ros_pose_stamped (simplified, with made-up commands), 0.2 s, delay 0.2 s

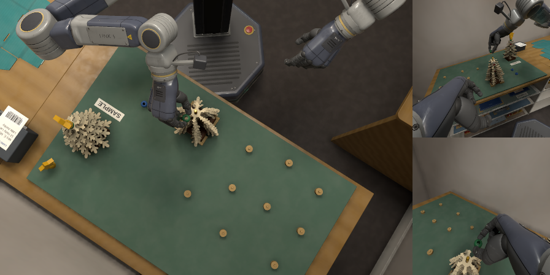R 486 -122 250, 23 36 -91, 89 -45 5, 9, tips 16 28 124, 16 60 126, 6 44 68, -10 41 61, -21 40 55. L 334 169 256, -21 -37 -91, -82 57 -5, 30, tips 15 -15 124, 15 -78 125, 6 -44 74, -10 -40 67, -21 -39 59. Base. Camera 651 -78 1173, -12 1 -99, 7 100 0
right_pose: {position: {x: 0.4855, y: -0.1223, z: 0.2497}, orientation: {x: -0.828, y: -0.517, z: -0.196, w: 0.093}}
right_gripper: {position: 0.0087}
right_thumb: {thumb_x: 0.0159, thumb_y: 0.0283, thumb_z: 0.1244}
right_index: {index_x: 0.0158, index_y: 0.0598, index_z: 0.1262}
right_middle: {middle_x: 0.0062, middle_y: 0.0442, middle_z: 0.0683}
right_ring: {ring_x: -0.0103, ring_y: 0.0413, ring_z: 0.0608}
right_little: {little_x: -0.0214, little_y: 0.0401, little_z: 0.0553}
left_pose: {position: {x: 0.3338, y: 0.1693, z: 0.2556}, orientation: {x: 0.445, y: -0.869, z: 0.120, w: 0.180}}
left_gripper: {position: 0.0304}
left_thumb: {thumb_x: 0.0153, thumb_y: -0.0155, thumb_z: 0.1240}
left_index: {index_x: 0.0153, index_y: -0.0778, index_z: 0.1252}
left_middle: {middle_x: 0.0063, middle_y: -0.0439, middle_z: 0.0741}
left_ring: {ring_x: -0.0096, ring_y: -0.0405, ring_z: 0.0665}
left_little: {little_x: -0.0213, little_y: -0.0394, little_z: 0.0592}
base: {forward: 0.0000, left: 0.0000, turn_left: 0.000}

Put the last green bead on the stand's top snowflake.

right_pose: {position: {x: 0.4540, y: -0.1148, z: 0.2547}, orientation: {x: -0.824, y: -0.524, z: -0.193, w: 0.095}}
right_gripper: {position: 0.0000}
right_thumb: {thumb_x: 0.0167, thumb_y: 0.0342, thumb_z: 0.1230}
right_index: {index_x: 0.0165, index_y: 0.0544, index_z: 0.1248}
right_middle: {middle_x: 0.0061, middle_y: 0.0440, middle_z: 0.0688}
right_ring: {ring_x: -0.0105, ring_y: 0.0415, ring_z: 0.0605}
right_little: {little_x: -0.0210, little_y: 0.0400, little_z: 0.0553}
left_pose: {position: {x: 0.3340, y: 0.1689, z: 0.2555}, orientation: {x: 0.445, y: -0.869, z: 0.119, w: 0.180}}
left_gripper: {position: 0.0300}
left_thumb: {thumb_x: 0.0154, thumb_y: -0.0153, thumb_z: 0.1240}
left_index: {index_x: 0.0153, index_y: -0.0783, index_z: 0.1252}
left_ring: {ring_x: -0.0096, ring_y: -0.0405, ring_z: 0.0667}
left_little: {little_x: -0.0211, little_y: -0.0394, little_z: 0.0592}
base: {forward: -0.0001, left: -0.0002, turn_left: 0.001}
